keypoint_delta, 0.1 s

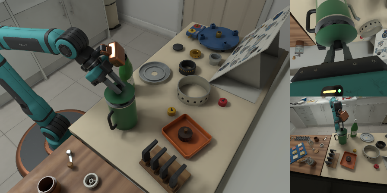R -122 557 547, 62 75 -23, 35 0 94, 25. Base. Camera 765, -3 74 67, 100 5 0

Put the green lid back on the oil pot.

R500502499502501504499501496
